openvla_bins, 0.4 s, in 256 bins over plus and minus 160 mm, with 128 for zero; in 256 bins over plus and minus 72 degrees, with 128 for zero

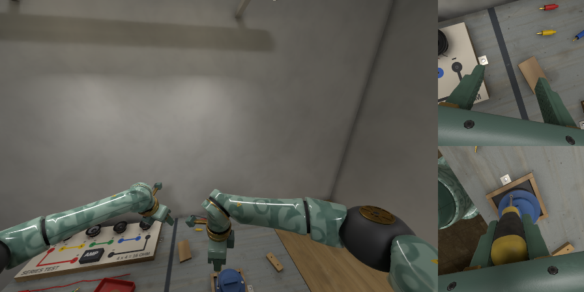R -4 353 453, -2 93 36, 6 -36 93, 29. L -233 312 618, 13 71 70, 94 14 -32, 66. Base. Camera 687, 0 -94 -35

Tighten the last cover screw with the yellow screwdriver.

128 128 128 128 150 136 0 128 128 128 128 128 128 154 128 128 128
